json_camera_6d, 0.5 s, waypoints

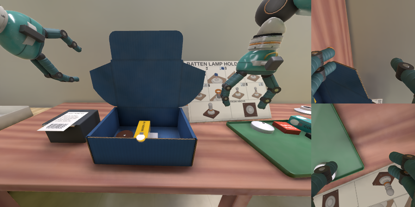R 279 -4 330, -1 93 38, -95 -12 28, 77, tips 0 -48 146, 12 47 147, -12 46 147. L -262 -130 331, 18 12 98, 9 -99 10, 84, tips 0 51 146, 12 -50 147, -12 -50 147. Base. Head 2 22. Camera 255, 0 -93 -38
{"right": {"position": [0.279, -0.004, 0.330], "rotation": [-0.304, 0.357, -0.883, -0.952, -0.121, 0.279], "gripper": 0.077, "thumb": [0.000, -0.048, 0.146], "index": [0.012, 0.047, 0.147], "middle": [-0.012, 0.046, 0.147]}, "left": {"position": [-0.262, -0.130, 0.331], "rotation": [-0.979, -0.073, 0.190, 0.094, -0.990, 0.102], "gripper": 0.084, "thumb": [0.000, 0.051, 0.146], "index": [0.012, -0.050, 0.147], "middle": [-0.012, -0.050, 0.147]}, "base": [0.000, 0.000, 0.000], "head": [0.036, 0.386]}

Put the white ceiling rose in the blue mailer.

{"right": {"position": [0.419, 0.045, 0.394], "rotation": [0.141, 0.369, -0.919, -0.990, 0.050, -0.132], "gripper": 0.078, "thumb": [0.000, -0.049, 0.146], "index": [0.012, 0.047, 0.147], "middle": [-0.012, 0.047, 0.147]}, "left": {"position": [-0.262, -0.129, 0.332], "rotation": [-0.979, -0.073, 0.190, 0.094, -0.990, 0.103], "gripper": 0.084, "thumb": [0.000, 0.051, 0.146], "index": [0.012, -0.050, 0.147], "middle": [-0.012, -0.050, 0.147]}, "base": [0.000, 0.000, 0.000], "head": [0.036, 0.386]}
